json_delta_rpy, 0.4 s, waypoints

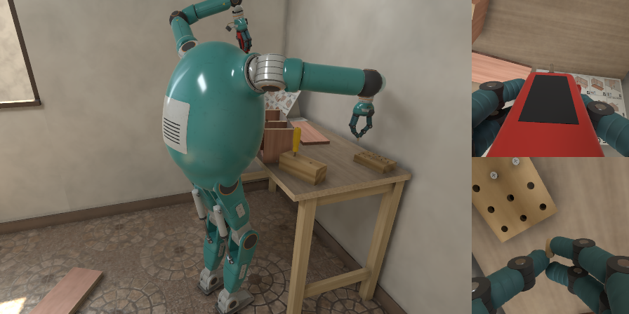R 547 -303 885, -4 0 -100, -82 58 3, 0, tips 0 -9 144, 12 8 146, -12 3 144. L 422 352 1230, 31 3 -95, 21 97 10, 35, tips 0 26 144, 12 -26 146, -12 -26 146. Base. Camera -680 -908 1325, 58 70 -41, 77 -64 1

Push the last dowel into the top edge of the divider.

{"right": {"position": {"x": -58.0, "y": 86.8, "z": 40.0}, "rotation": {"roll": 0.4, "pitch": 2.4, "yaw": 4.1}, "thumb": {"thumb_x": 0.0, "thumb_y": 10.6, "thumb_z": -4.9}, "index": {"index_x": 0.0, "index_y": -12.1, "index_z": -6.0}, "middle": {"middle_x": 0.0, "middle_y": -5.8, "middle_z": -2.3}}, "left": {"position": {"x": -1.0, "y": 0.1, "z": 0.5}, "rotation": {"roll": 0.1, "pitch": 0.4, "yaw": -0.7}, "grip": 0.16, "thumb": {"thumb_x": 0.0, "thumb_y": -43.1, "thumb_z": -24.0}, "index": {"index_x": 0.0, "index_y": 39.9, "index_z": -19.9}, "middle": {"middle_x": 0.0, "middle_y": 39.8, "middle_z": -20.0}}, "base": {"forward": 0.3, "left": -0.4, "turn_left": 0.0}}
